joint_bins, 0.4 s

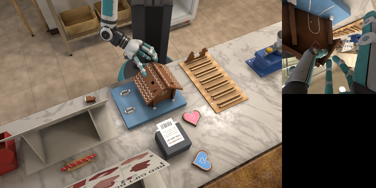R joints 28 54 108 78 68 168, 572 -13 161, 36 83 -42, -33 54 77, 20, tips 0 -18 147, 112 -37 130, 11 14 147, -11 15 147, -108 -35 134. Torso joints 858. Base. Camera 1266 -59 927, -55 -1 -83, 0 100 -2

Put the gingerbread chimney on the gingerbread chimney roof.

140 122 130 107 114 64 62 128 121 128 128 128 128 133 135 128 123 134 129 128 128 128 128 128 128 128
